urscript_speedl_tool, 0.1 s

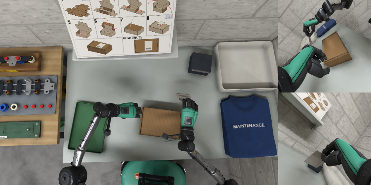R 232 1010 159, 13 64 76, 3 -77 64, 0, tips 15 42 123, 21 53 125, 4 54 125, -12 51 121, -28 51 109. L -37 1056 93, 14 99 0, -99 14 -5, 30, tips 15 -24 124, 21 -69 126, 4 -70 125, -12 -70 121, -27 -72 109. Base. Camera 1211, 0 98 20, 100 0 0

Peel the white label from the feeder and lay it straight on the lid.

speedl(in_tool([0.113, -0.108, -0.123, -0.03, -0.02, -0.07]), a=5) # right
rq_move(255) # right
set_thumb([0.000, 0.000, 0.000]) # right
set_index([0.000, 0.000, 0.000]) # right
set_middle([0.000, 0.000, 0.000]) # right
set_ring([0.000, 0.000, 0.000]) # right
set_little([0.000, 0.000, 0.000]) # right
speedl(in_tool([0.000, 0.000, 0.000, 0.00, 0.00, 0.00]), a=5) # left
rq_move(175) # left
set_thumb([0.000, 0.000, 0.000]) # left
set_index([0.000, 0.000, 0.000]) # left
set_middle([0.000, 0.000, 0.000]) # left
set_ring([0.000, 0.000, 0.000]) # left
set_little([0.000, 0.000, 0.000]) # left
set_base([0.000, 0.000, 0.00])
